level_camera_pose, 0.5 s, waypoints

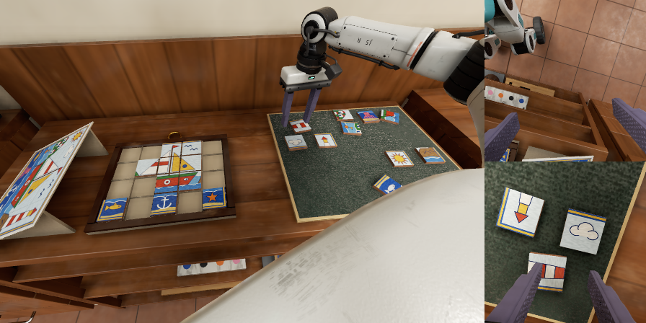R 168 414 519, -1 100 0, -97 -1 -24, 63. L -416 183 -75, 0 100 0, -87 0 -50, 128. Base. Head -30 50. Camera 467, 0 77 64, 100 0 0
R542603380499600500403499476063 L396546231500600500413500450128 B500500500 E500500

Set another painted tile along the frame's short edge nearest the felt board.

R549605384500600500403500475063 E501499
